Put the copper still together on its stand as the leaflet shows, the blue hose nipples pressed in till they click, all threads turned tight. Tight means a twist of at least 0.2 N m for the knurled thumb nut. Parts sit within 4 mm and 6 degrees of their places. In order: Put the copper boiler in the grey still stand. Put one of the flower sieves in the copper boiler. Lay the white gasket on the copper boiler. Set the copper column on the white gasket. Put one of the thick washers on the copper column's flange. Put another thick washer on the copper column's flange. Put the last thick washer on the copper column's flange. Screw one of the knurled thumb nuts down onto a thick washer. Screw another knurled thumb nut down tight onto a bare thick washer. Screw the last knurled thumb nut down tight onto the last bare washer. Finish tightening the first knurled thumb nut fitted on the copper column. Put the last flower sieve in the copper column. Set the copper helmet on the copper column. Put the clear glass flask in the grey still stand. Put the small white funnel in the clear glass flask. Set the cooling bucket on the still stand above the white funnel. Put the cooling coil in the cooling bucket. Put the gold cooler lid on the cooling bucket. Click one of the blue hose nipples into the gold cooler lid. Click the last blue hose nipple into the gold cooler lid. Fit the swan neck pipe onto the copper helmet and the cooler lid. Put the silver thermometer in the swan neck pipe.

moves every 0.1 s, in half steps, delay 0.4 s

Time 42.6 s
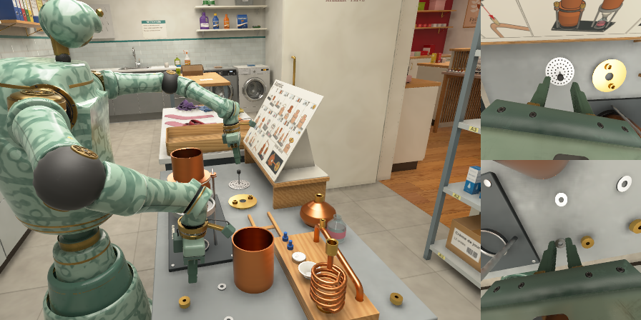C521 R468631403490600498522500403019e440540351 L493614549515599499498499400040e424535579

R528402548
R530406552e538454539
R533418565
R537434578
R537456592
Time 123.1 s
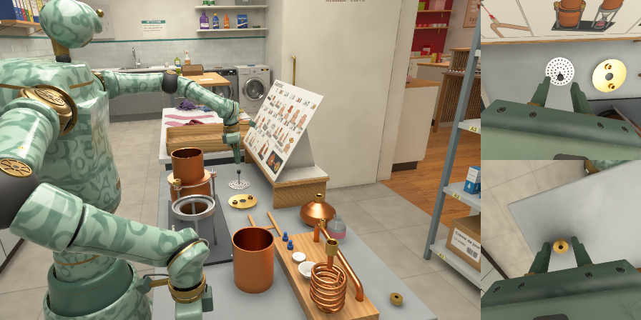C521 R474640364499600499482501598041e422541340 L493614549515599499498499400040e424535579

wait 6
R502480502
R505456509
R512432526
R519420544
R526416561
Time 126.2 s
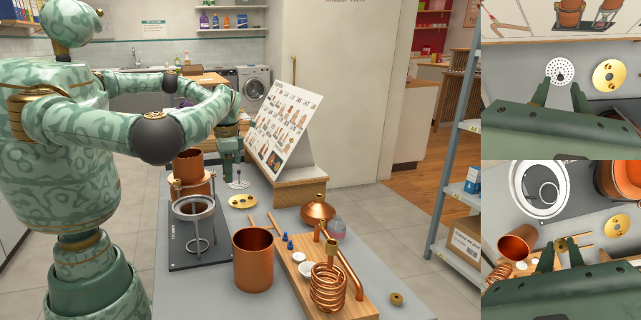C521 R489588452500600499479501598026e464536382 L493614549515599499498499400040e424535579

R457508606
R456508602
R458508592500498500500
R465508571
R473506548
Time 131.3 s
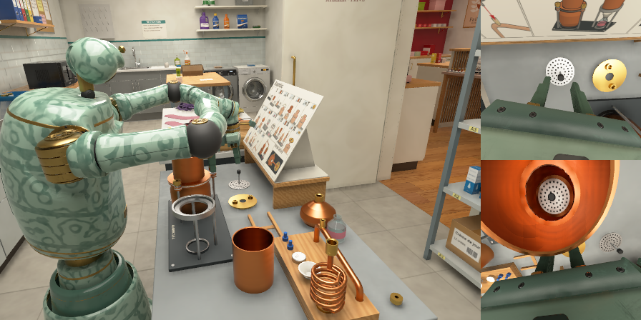C521 R474601497501600500477501597026e478550425 L493614549515599499497499400040e426546588

R500504500500582500500
R500504500500582500500
R500504500500570500510
R500504500500502500503
R500502500500426500500
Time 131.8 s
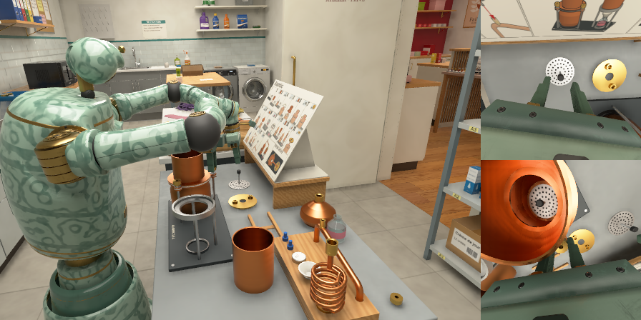C521 R474601497501600500521500598026e477545425 L493614549515599499497499400040e426546588

R498500500500386500505
R498498500500378500500
R498498500500376500500
R498500500500374500500
R498500498500376500500
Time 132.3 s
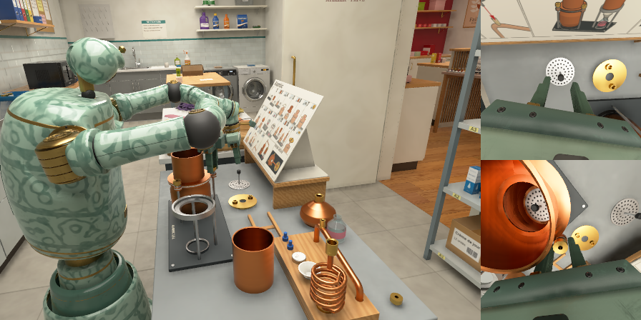C521 R474602497500600499521501598029e477544425 L493614549515599499498499400040e426546588

R498500498500394500492
R500500500500476500500
R500500500500566498481e501480496
R500498500500614498500
R500498500500624500500
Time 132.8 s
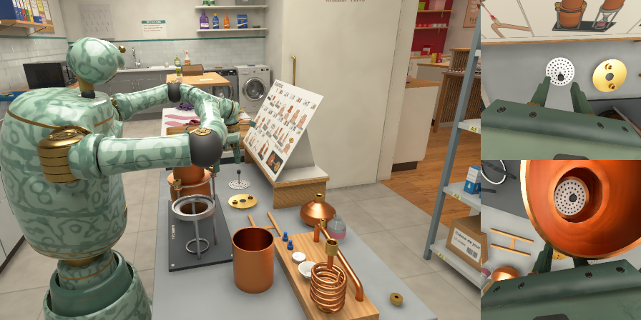C521 R473602496500600499422501562033e478556426 L493614549515599499497499400040e426546588

R500498500500626500500
R500498500498626500500
R500498500498624500500
R500498500500608498510
R500498500500524500503
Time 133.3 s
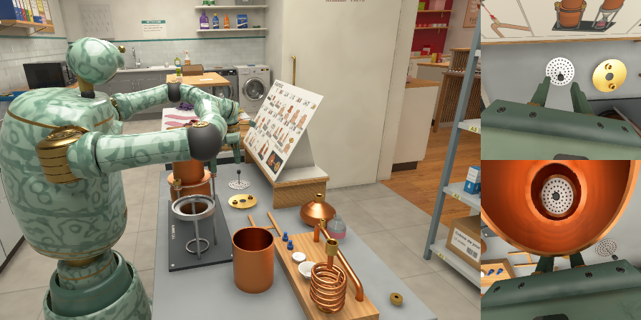C521 R473602497500600500476500597026e478551425 L493614549515599499497499400040e426546588

R500498500498434500500
R500500498498386500500
R498500498500378500505
R498500498500376500500
R498500500500376500500
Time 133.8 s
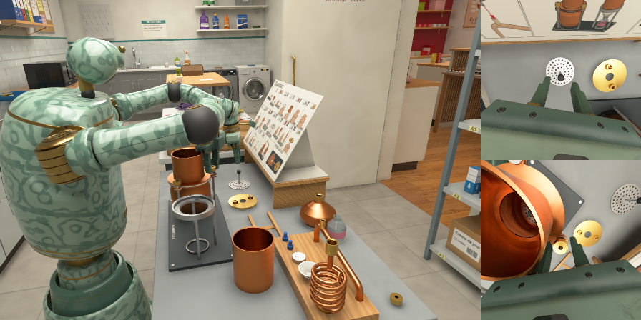C521 R473602497500600500541500591028e477541425 L493614549515599499497499400040e426546588

R498500500500378500500
R498500500500392500492
R498500500500476500500e499514504
R500498500500566500486
R500498500500614500500
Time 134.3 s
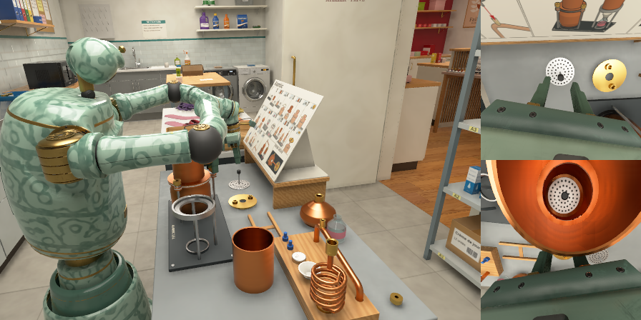C521 R474602496501600499437501578034e478553425 L493614549515599499497499400040e426546588

R500498500500624498500
R500498500500624500500
R500498500500624500500
R500498500500624500500
R500498500500616500500
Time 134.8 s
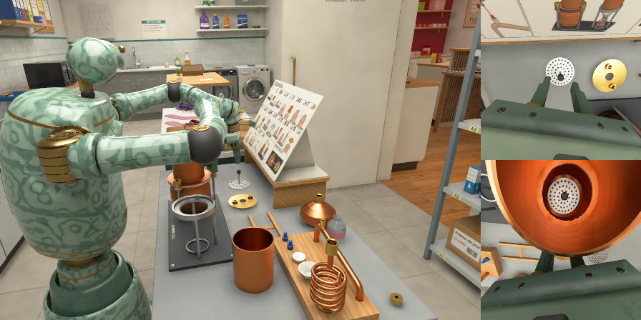C521 R473602497500600499456501590026e478554425 L493614549515599499497499400040e426546588

R500498500498574500500
R500498500498528500500
hold
hold
hold
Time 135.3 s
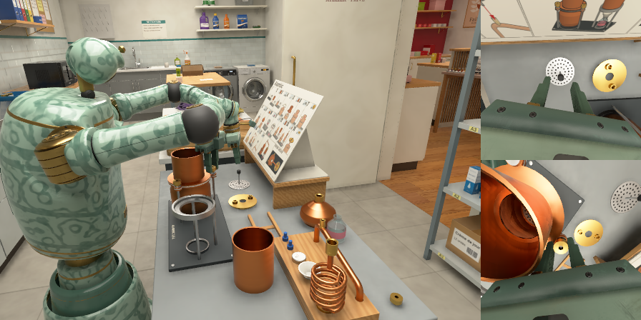C521 R473602497500600500557500582026e477541425 L493614549515599499497499400040e426546588

R500498500500450500510
R500498500500400500507
R498500498500378500500
R498500498500376500500
R498500500500378500500
R498500500500378500500
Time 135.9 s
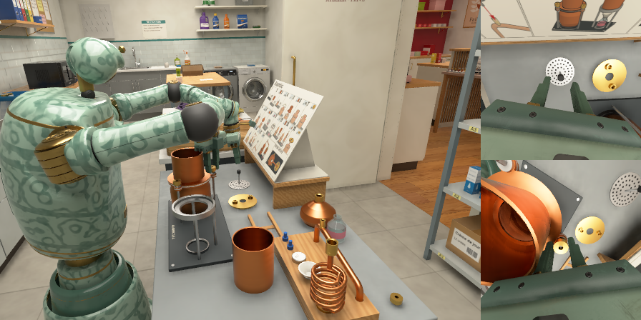C521 R474602497501600499551500586036e477541425 L493614549515599499497499400040e426546588

R498500500500378500500
R498500500500394500492e499546508
R500500500500476500500
R500500500500566498486
R500500500500616498500
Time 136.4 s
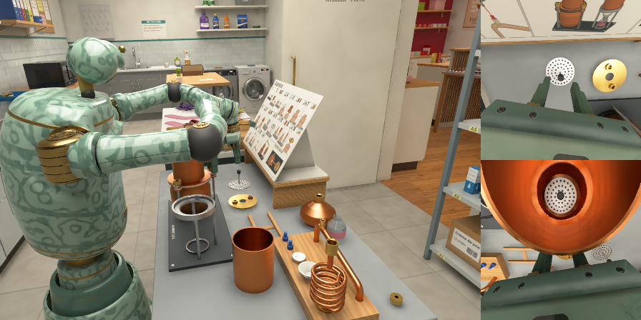C521 R474602497500600499445501584033e478553425 L493614549515599499497499400040e426546588

R500500500500626500500
R500500500500624500500
R500498500500624500500
R500498500500624500500
R500498500500608500510
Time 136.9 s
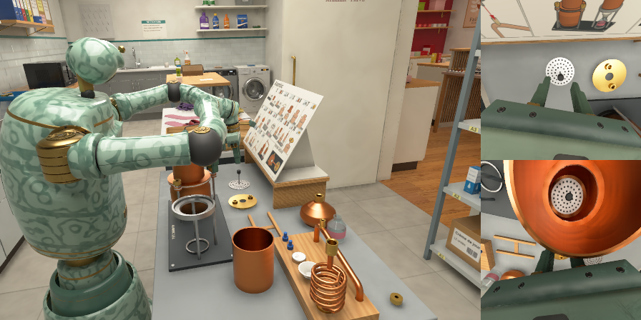C521 R473602497501600500446501584026e478554425 L493614549515599499497499400040e426546588

R500498500498526500503
R500498500498434500503
R498500500500386500500
R498500498500378500500
R498500498500376500500
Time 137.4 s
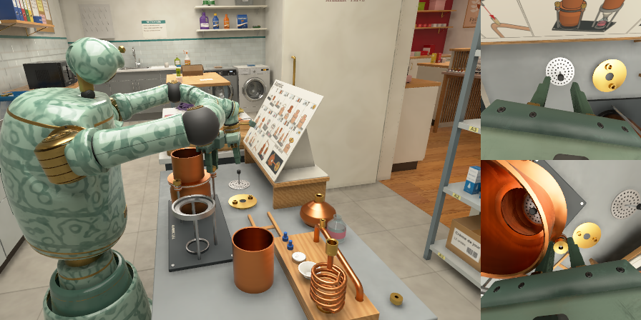C521 R473602497500600500549500587031e477541425 L493614549515599499497499400040e426546588

R498500500500376500500
R500500500500376500500e501554506
R500498500500394500492
R498500500500476500500
R498500500500566500483
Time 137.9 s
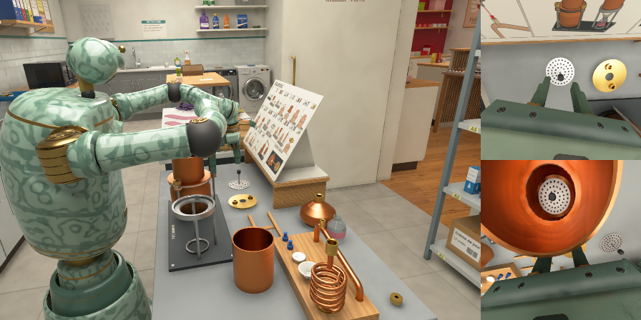C521 R474602496501600499466501594034e478551425 L493614549515599499497499400040e426546588

R498500500500614500500
R500500500500624500500
R500500500500626500500
R500498500500624498500
R500498500500624498500
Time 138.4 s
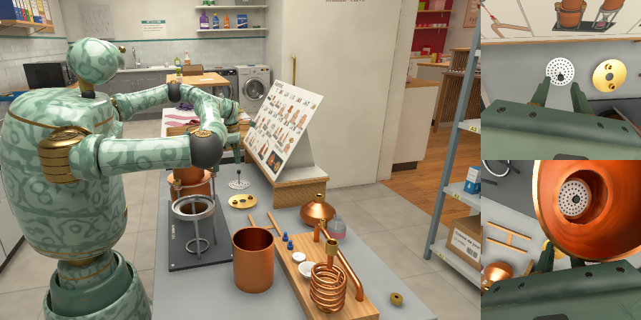C521 R474602497501600499429501570026e478556426 L493614549515599499497499400040e426546588

R500498500500606500510
R500498500500524500500
R500498500500434500500
R498500500500386500500
R498500498500378500500
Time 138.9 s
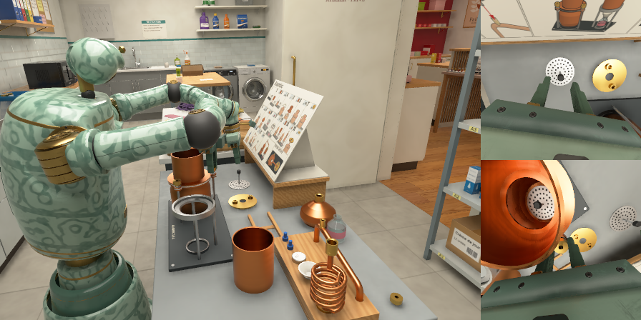C521 R474602496501600500532500595026e477543425 L493614549515599499497499400040e426546588

R498500498500376500500
R498500500500378500500
R498500500500376500497e501554508
R500498500500394498489
R500500500500476498500
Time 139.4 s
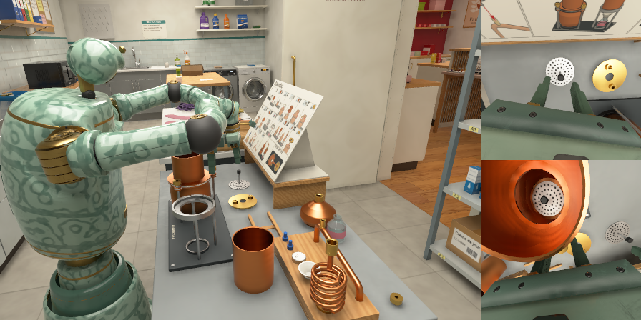C521 R474602497500600499487501599036e478548425 L493614549515599499497499400040e426546588

R500500500500566498490
R500500500500614500490
R500500500500624500490
R500498500500626500500
R500498500500624500500
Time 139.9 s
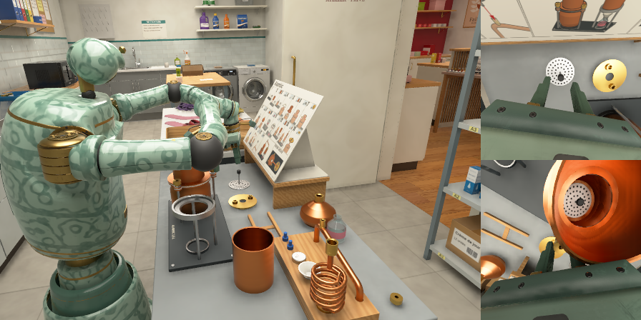C521 R473602497501600499417501556027e478558426 L493614549515599499498499400040e426546588

R500498500500624500500
R500498500500614500500
R500498500500574498500
hold
R500498500500504500500
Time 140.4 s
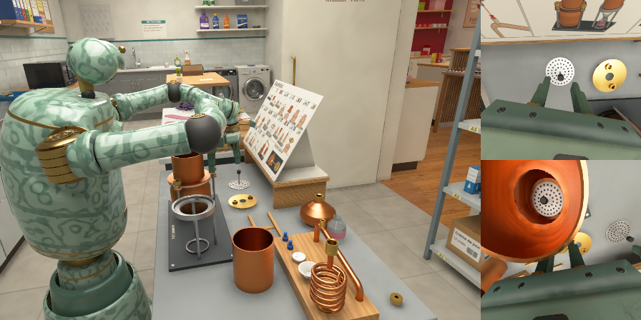C521 R473602497500600499511501599026e477545425 L493614549515599499497499400040e426546588

hold
hold
R500498500500450500510
R500498500500400500508
R500498500500376500500
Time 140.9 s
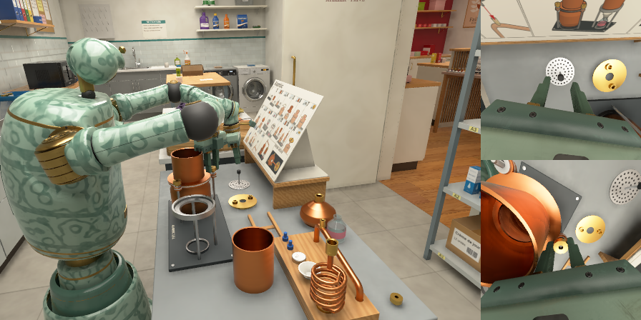C521 R473602496500600499561500579026e476539425 L493614549515599499497499400040e426546588

R498500500500376500500
R498500500500376500500
R498500500500376500500
R498500500500376500500
R498500498500394500492e499548506
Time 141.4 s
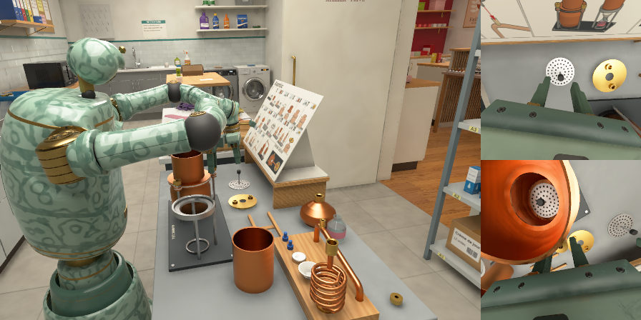C521 R474601497500600499499501600034e477545425 L493614549515599499497499400040e426546588

R498500498500474500500
R500500500500566498490
R500500500500614498490
R500500500500624500490
R500500500500624500500 L500500500
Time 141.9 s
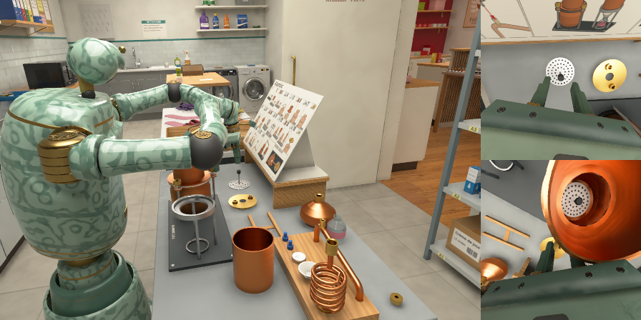C521 R473601497500600499415501553026e478558426 L493614549515599499498499400040e426546588

R500500500500624500500
R500500500500622500500
R500500500500608500510
R500500500500526500503
R500498500500434500503
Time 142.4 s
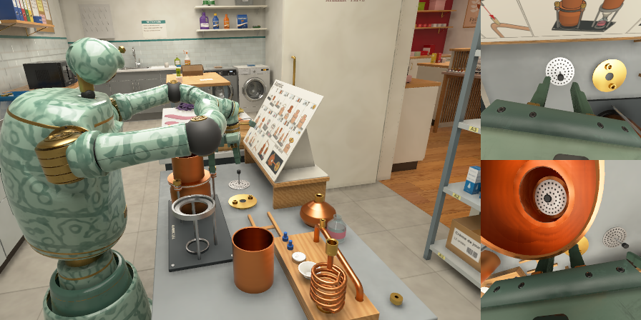C521 R473602497501600500499500600026e478548425 L493614549515599499497499400040e426546588

R498498498500386500500
R498498498500376500500
R498500500500376500500
R500500500500376500500
R500500500500378500500
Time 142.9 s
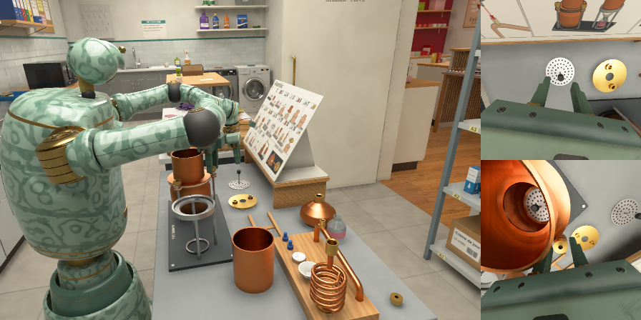C521 R474602497500600499521500598033e477543425 L493614549515599499497499400040e426546588

R498500500500394500492
R498500500500476498500e500514502
R500500500500566498486
R500500500500614500500
R500500500500624500500
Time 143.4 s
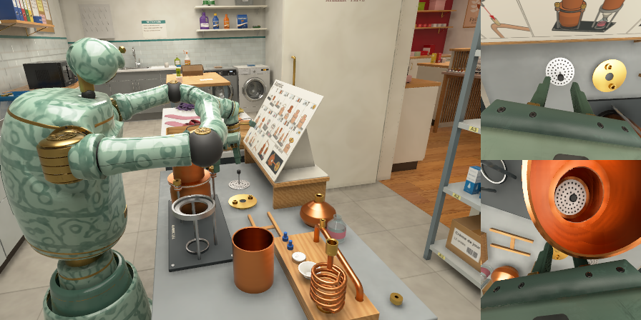C521 R474602497500600499422501562033e478556426 L493614549515599499497499400040e426546588

R500500500500624500500
R500498500500624500500
R500498500498622500500
R500498500498608500510
R500498500500526498503
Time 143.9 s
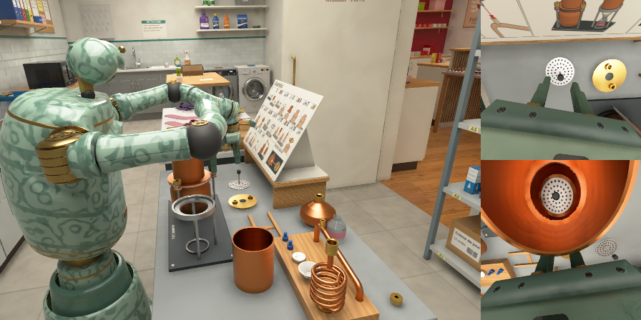C521 R474602497500600500477500597026e478551425 L493614549515599499497499400040e426546588

R498498500500434500500
R498500498500386500504
R500500500500376500500
R498500500500376500500
R498500500498378500500
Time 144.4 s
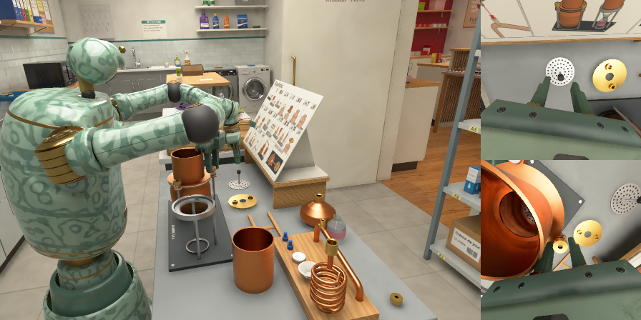C521 R474602497501600500541500591029e477541425 L493614549515599499498499400040e426546588

R498500500500376500500
R498498500500392500492e499548506
R498500498500476500500
R500500500500566498484
R500500500500616498500
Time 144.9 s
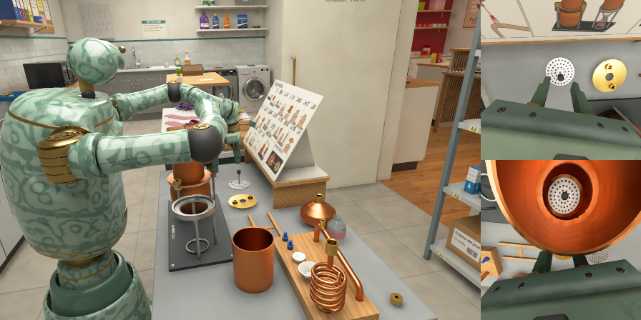C521 R474602497501600499437501577033e478553426 L493614549515599499497499400040e426546588

R500500500500626500500
R500500500500624500500
R500500500500624500500
R500500500500622500500
R500500500500616500500
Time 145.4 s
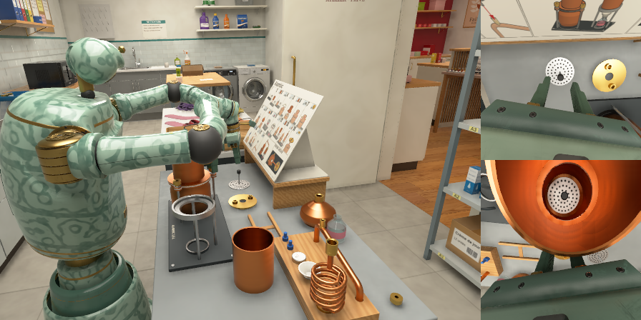C521 R473602497501600500456501590026e478553425 L493614549515599499497499400040e426546588

R500500500500574500500
R500500500498530500500
hold
hold
R500498500500448500510
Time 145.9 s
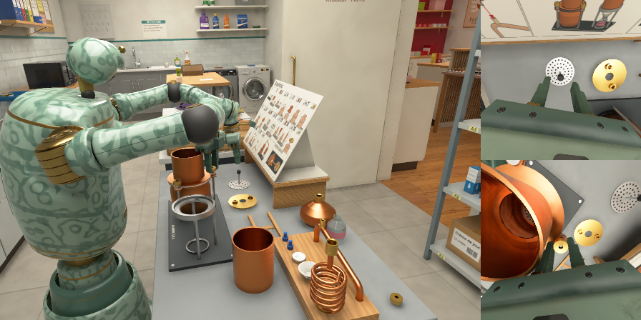C521 R473602496500600500557500582026e477541425 L493614549515599499497499400040e426546588

R500498500500400500507
R498500500500376500500
R498500500500378500500
R498500500500376500500
R500500500500378500500
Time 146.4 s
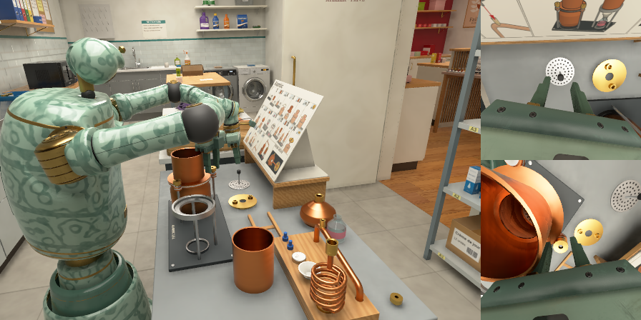C521 R474601497501600499541500591036e476540425 L493614549515599499497499400040e426546588

R498500500500378500500
R498500498500392500492
R498500498500474500500
R498500500500566498490e500480498
R498500500500614498490
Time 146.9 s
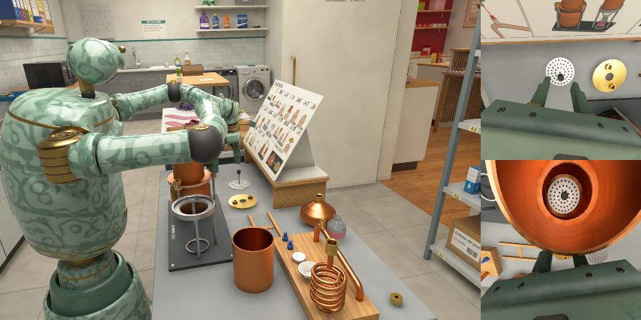C521 R474602497500600499437501578033e478553425 L493614549515599499497499400040e426546588

R500500500500626500490
R500500500500626500500
R500500500500624500500
R500500500500624500500
R500498500500608500510
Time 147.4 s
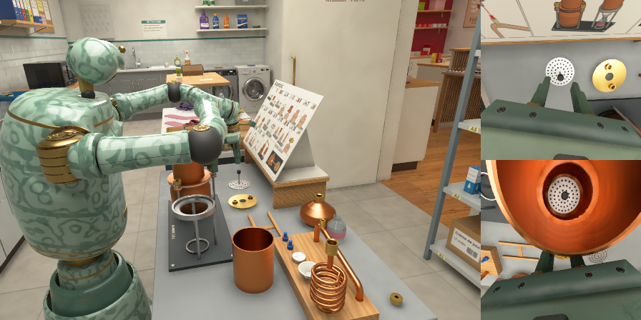C521 R474602497501600500455501589026e478554425 L493614549515599499497499400040e426546588

R500498500500526500503
R500498500500434500497
R498500498500386500500
R498500498500376500500
R498500500498376500500
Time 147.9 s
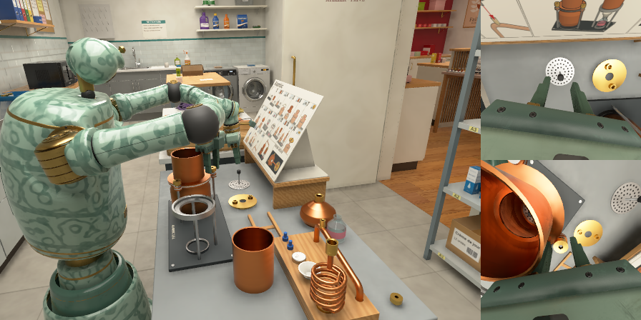C521 R474602497501600499552500585035e477541425 L493614549515599499497499400040e426546588

R498500500500376500500
R498498500500376500500
R500498498500394500492
R500500500500476500500
R500500500500566498486
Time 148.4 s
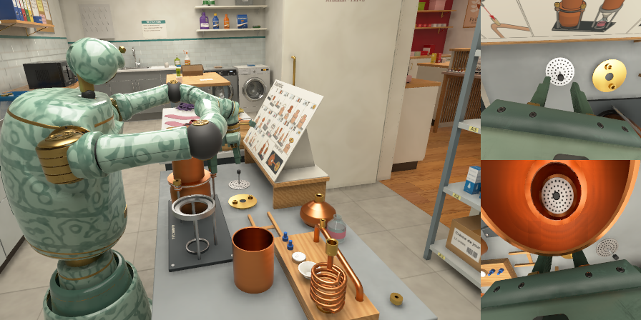C521 R474602497501600499455501590033e478551425 L493614549515599499497499400040e426546588

R500500500500616498500e501462496
R500500500500624500500
R500500500500624500500
R500500500500624500500
R500500500500624500500
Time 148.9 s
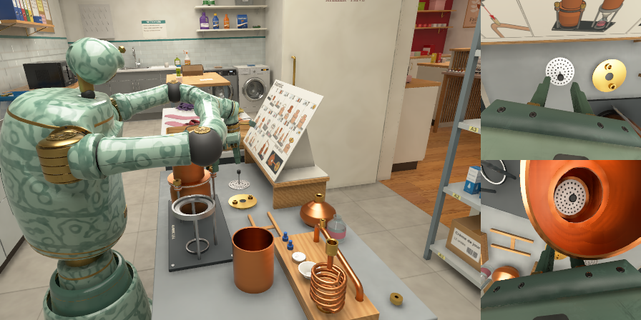C521 R473601496501600499437501578026e478555426 L493614549515599499497499400040e426546588

R500500500500608500510
R500500500500524500503
R500500500498434500506
R500498498500386500500
R498498500500378500500
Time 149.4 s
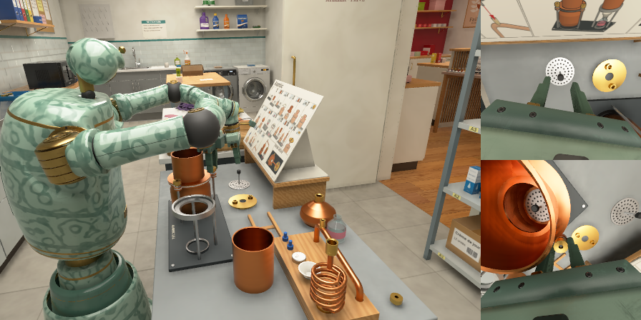C521 R473602497500600500541500591026e477543425 L493614549515599499498499400040e426546588

R498500500500376500500
R498500500500376500500
R498500500500376500500
R498500498500394500492
R500500500500476500500
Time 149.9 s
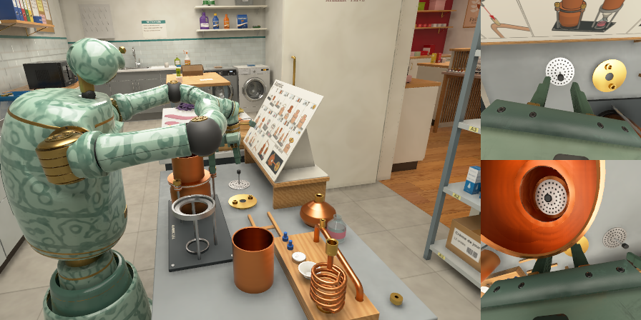C521 R474601497500600499476501597033e478548425 L493614549515599499497499400040e426546588

R500498500500566498479
R500498500500616498500
R498498500500624500500
R498498500500624500500e496458497
R498498500500624500500
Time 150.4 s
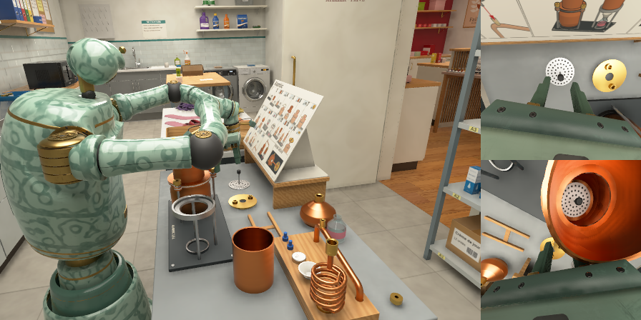C521 R474602497500600499422501563033e478558426 L493614549515599499497499400040e426546588

R498498500500622500500
R500498500500614500500
R500498500500572500500
R500498500500530498500
hold
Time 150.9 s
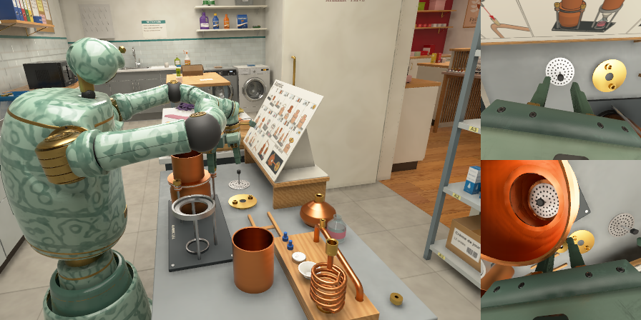C521 R474602496501600499522501598026e477546425 L493614549515599499497499400040e426546588

hold
R500498500500450500510
R498498500500400500508
R498498500500378500500
R498500500500376500500
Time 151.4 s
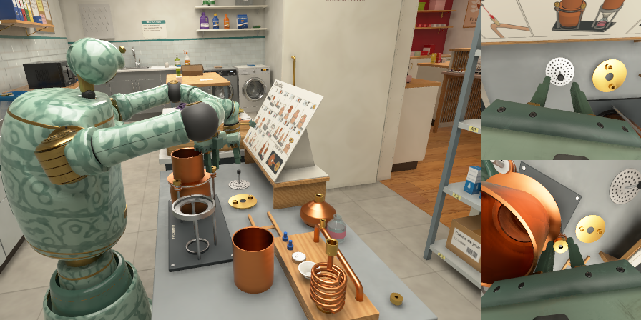C521 R474602496501600499561500579026e476539425 L493614549515599499497499400040e426546588

R500500500500376500500
R500500500500376500500
R498500500500378500500
R498500500500392500492
R498500500500476500500
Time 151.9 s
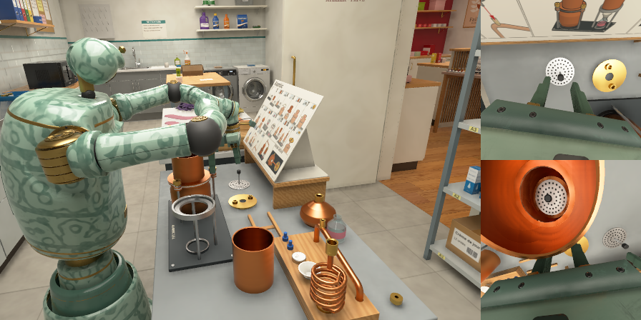C521 R474601497500600499476501597034e478548425 L493614549515599499497499400040e426546588

R500500500500566500486
R498500500500614498500
R498500500500624498500
R498500500500626500500
R498500500500624500500
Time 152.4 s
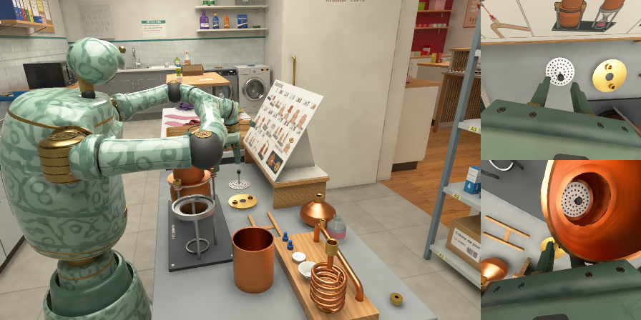C521 R474602497500600499422501563026e478557426 L493614549515599499497499400040e426546588

R498500500500624500500
R500498500500606500510
R500498500500526500503
R500498500500436500500
R498500498500386500505
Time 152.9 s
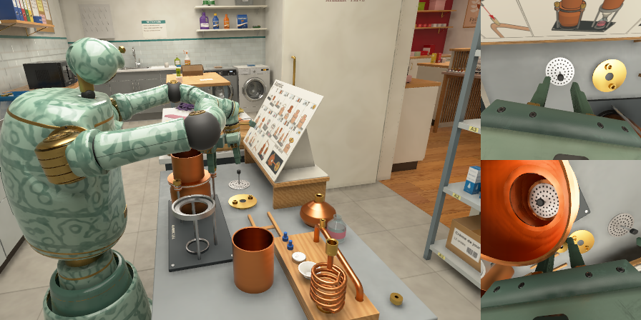C521 R474602496501600499521500598026e477545425 L493614549515599499497499400040e426546588

R498500498500376500500
R498498500500376500500
R500498500500376500500
R500500500500378500500e501556506
R498500500500392500492
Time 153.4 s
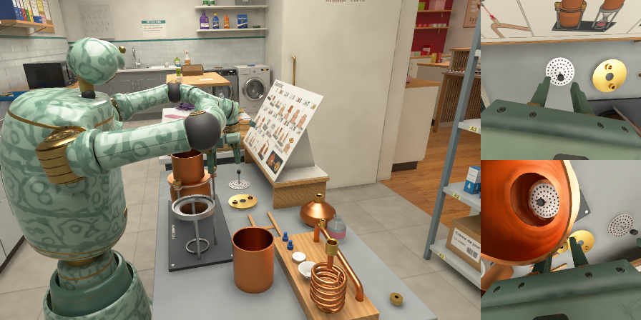C521 R473602496501600499498501600033e477545425 L493614549515599499497499400040e426546588

R498500500500474500500
R500500500500566498486
R500500500500616498500
R500500500500624500500
R500500500500624500500
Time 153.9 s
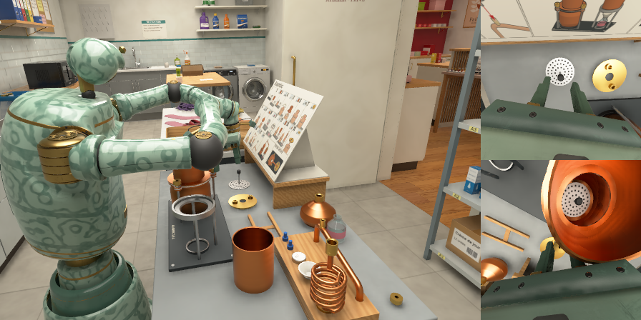C521 R473602497500600499415501552027e478558426 L493614549515599499497499400040e426546588

R500500500500624500500
R500498500500624500500
R500498500500608500510
R500498500498524500503
R500498500498434500503
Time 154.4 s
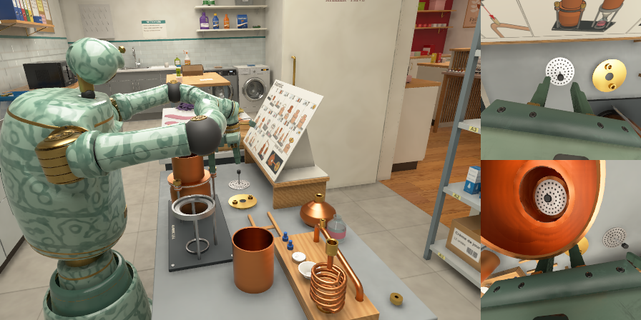C521 R473602497501600500499500600026e478548425 L493614549515599499497499400040e426546588

R498500500500386500500
R498500498500378500500
R498500498500378500500
R498500500500378500500
R500500500500376500500
